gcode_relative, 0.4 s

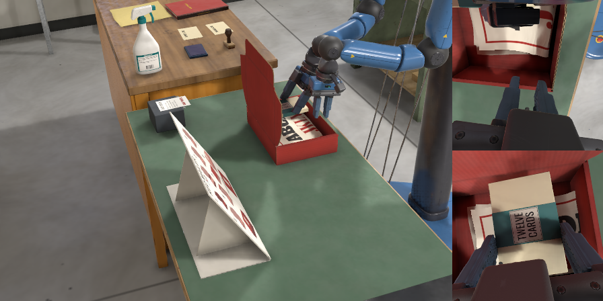R 507 -15 113, 52 -1 -85, 3 -100 3, 89. L 461 126 138, 11 -1 -99, -98 15 -11, 24. Base. Camera 1190 1606 1094, -22 -80 -55, -95 30 -6

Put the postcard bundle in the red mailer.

T1 G91 G1 X0.2 Y29.2 Z-47.3 A0.8 B-0.3 C-0.9 S79.0
